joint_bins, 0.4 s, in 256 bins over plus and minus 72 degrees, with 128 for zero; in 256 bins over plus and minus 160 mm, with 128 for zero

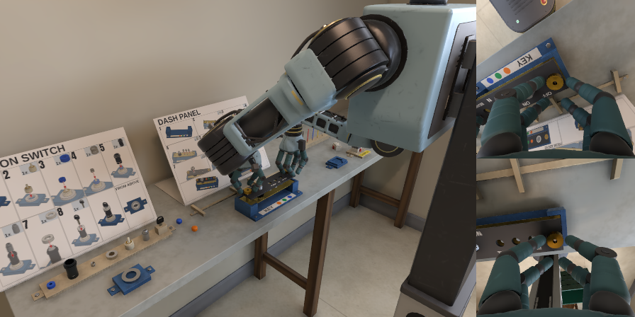R joints 6 -9 -7 93 -8 -104 105, 417 -145 906, -6 1 -100, -14 -99 0, 27, tips 19 -22 131, 19 22 131, -19 12 127, -19 -12 127. L joints 45 18 -73 80 47 -80 -61, 454 41 906, 5 -3 -100, 50 87 0, 29, tips 18 22 131, 19 -23 132, -19 -17 130, -19 16 130. Torso joints 877. Base. Camera -182 717 1454, 63 -64 -44, -71 -71 1

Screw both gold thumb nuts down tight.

133 148 112 128 147 128 65 64 128 128 128 128 128 128 128 133 130 128 122 130 118 125 142 129 114 118 201 66 128 128 128 128 128 128 128 127 128 128 129 128 128 128 128 128
